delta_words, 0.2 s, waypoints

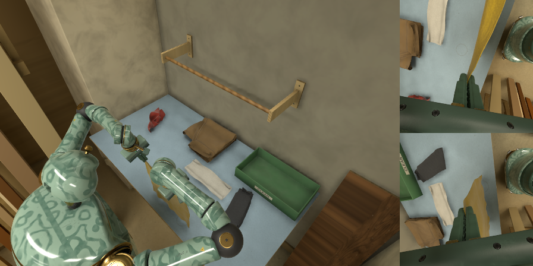R -97 845 512, 19 96 19, -69 27 -67, 2. L -276 847 693, 19 96 20, -68 28 -68, 2. Base. Camera 1158, -2 70 71, 100 2 0

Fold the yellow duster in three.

R left 9 down 4 near 8 tipnear 1 tipleft 1 open 1 L left 9 down 4 near 7 tipnear 1 tipleft 1 close 2 B500500500
